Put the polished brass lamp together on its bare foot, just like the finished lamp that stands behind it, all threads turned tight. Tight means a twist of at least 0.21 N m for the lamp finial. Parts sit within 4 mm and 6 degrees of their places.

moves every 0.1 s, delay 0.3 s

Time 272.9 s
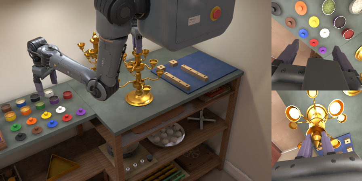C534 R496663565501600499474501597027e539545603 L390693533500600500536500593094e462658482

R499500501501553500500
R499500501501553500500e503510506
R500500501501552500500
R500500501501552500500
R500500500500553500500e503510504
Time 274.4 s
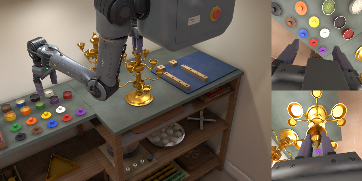C534 R496663565500600500539500408027e544564611 L390693533500600500536500593094e462657482

hold
hold
hold
R500500501500500500511
hold
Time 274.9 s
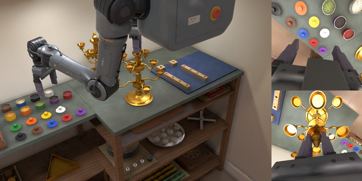C534 R496663565500600500473500404027e545568612 L390693533500600500536500593094e462657482

hold
hold
hold
hold
R500500499500487500500
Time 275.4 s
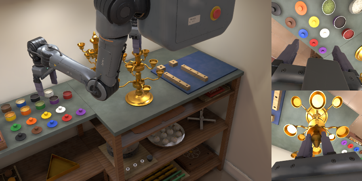C534 R496663565500600500472500404029e545568612 L390693533500600500536500593094e462657482

R500500499500464500500
R500500500500448500500e497488497
R500500500500444500500
R500500500500443500500
R501500500500443500500e499487497
